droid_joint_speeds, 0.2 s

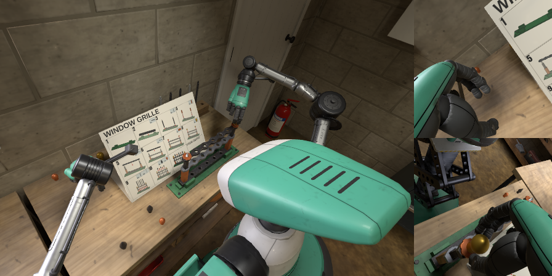R joints -14 120 32 86 153 -102 -102, 436 -337 229, 0 2 -100, -49 87 1, 30, tips 15 24 125, 24 69 125, 7 69 125, -10 40 66, -21 39 60. L joints 127 69 -90 119 79 -79 50, 523 235 213, 1 -2 -100, -100 1 -1, 39, tips 15 -20 124, 24 -74 126, 7 -74 125, -10 -40 66, -21 -39 59. Torso joints 158. Base. Camera 98 321 815, 41 -57 -71, -71 -69 15

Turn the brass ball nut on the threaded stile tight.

[-0.56, 0.47, 0.42, -0.30, -0.26, -0.80, -1.61, 0.69, 0.000, 0.000, 0.000, 0.000, 0.000, 0.000, 0.000, 0.000, 0.000, 0.000, 0.000, 0.000, 0.000, 0.000, 0.000, 0.00, -0.01, 0.00, -0.01, 0.00, 0.00, 0.00, 0.59, 0.000, 0.000, 0.000, 0.000, 0.000, 0.000, 0.000, 0.000, 0.000, 0.000, 0.000, 0.000, 0.000, 0.000, 0.000, 0.000, 0.000, 0.000, 0.00]
